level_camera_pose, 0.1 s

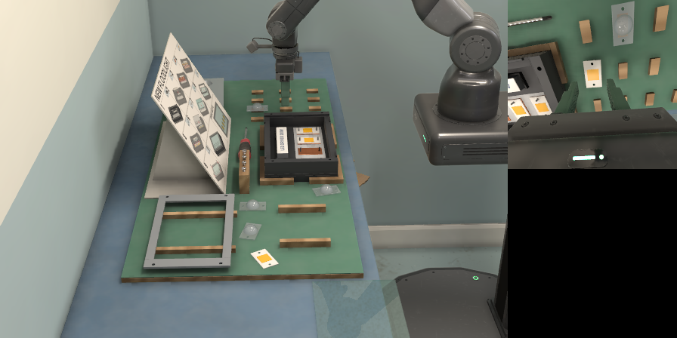R 62 852 1921, 0 100 0, 7 0 100, 45. Base. Camera 932, -1 49 87, 100 3 0
R515713730500600500507500600045 B500500500

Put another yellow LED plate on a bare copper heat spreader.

R515715731500600500507500600045
